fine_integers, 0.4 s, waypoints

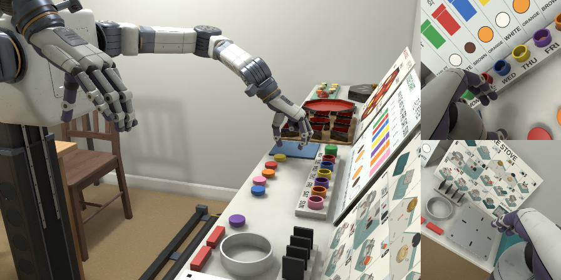R 460 -333 301, 0 0 -100, 100 0 0, 96, tips 15 -12 123, 21 106 124, 4 106 125, -13 107 122, -28 104 102. L 638 251 70, 1 0 -100, -100 0 -1, 44, tips 15 -17 124, 24 -76 125, 6 -76 125, -10 -41 65, -22 -39 59. Base. Camera 848 -796 459, -38 87 -33, 92 38 -5
46014,-33294,30140,-22198,-22219,-6,9600,1495,-1204,12306,2110,10565,12424,395,10633,12532,-1254,10668,12163,-2814,10436,10223,63781,25123,7012,-22199,22155,-117,4386,1522,-1706,12404,2412,-7604,12503,626,-7580,12472,-985,-4072,6500,-2171,-3897,5931,0,0,0

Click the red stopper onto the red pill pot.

46002,-33295,30126,-22211,-22225,12,9600,1492,-1201,12307,2113,10562,12425,394,10631,12533,-1256,10666,12164,-2814,10434,10224,58994,22049,4212,-22163,22189,-78,4380,1538,-1665,12397,2416,-7709,12498,630,-7573,12476,-985,-4004,6561,-2111,-3941,5874,-1,57,6
